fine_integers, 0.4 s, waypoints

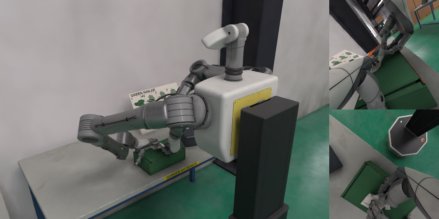R 516 -22 914, 89 0 -45, -45 0 -89, 0, tips 17 44 134, 26 56 136, 7 58 136, -11 51 132. L 570 66 850, 4 -21 -98, -17 96 -21, 104, tips 6 40 114, 25 -144 110, 7 -144 111, -12 -144 108. Base. Camera -603 810 1726, 74 -55 -39, -60 -80 -3
51606,-2158,91357,-15487,15461,-9463,0,1740,4353,13393,2608,5556,13559,706,5781,13551,-1144,5133,13171,57049,6594,85042,-2651,30950,-3344,10370,569,3951,11439,2521,-14450,11017,652,-14397,11144,-1164,-14358,10842,0,0,0

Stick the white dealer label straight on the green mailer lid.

51886,-2120,91957,-15421,15419,-9518,7,1690,4150,13391,2615,5869,13583,653,6027,13558,-1145,5464,13172,56980,6617,84577,-2830,30963,-3282,10370,599,3909,11468,2522,-13818,11484,586,-14166,11340,-1162,-14364,10838,11,0,-6
